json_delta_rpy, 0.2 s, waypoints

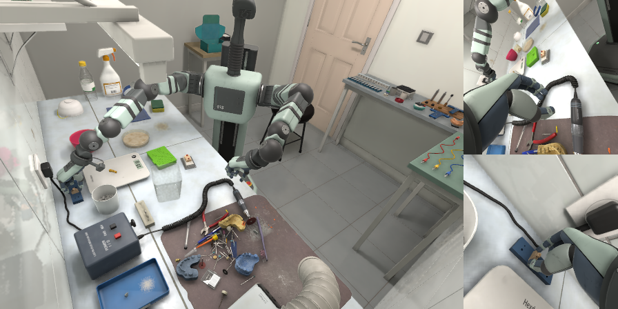R 686 -446 26, 0 0 -100, 71 -71 0, 9, tips 13 25 105, 13 55 105, 5 37 56, -8 34 51. L 554 112 114, 0 0 -100, 35 94 0, 24, tips 12 -21 105, 20 -58 105, 5 -58 105, -8 -34 55. Base. Camera 1197 128 728, -78 -6 -62, -16 98 11

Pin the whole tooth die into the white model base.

{"right": {"position": {"x": -0.1, "y": 0.1, "z": 3.0}, "grip": 0.00, "thumb": {"thumb_x": 0.9, "thumb_y": 9.7, "thumb_z": -2.5}, "index": {"index_x": 1.8, "index_y": -8.9, "index_z": -2.1}, "middle": {"middle_x": 0.0, "middle_y": 0.0, "middle_z": -1.3}, "ring": {"ring_x": 0.0, "ring_y": 0.0, "ring_z": -1.6}}, "left": {"thumb": {"thumb_x": -0.1, "thumb_y": -0.1, "thumb_z": 0.0}, "index": {"index_x": 0.0, "index_y": -0.8, "index_z": 0.0}, "middle": {"middle_x": 0.0, "middle_y": 0.2, "middle_z": 0.0}, "ring": {"ring_x": 0.0, "ring_y": 0.0, "ring_z": -0.2}}}
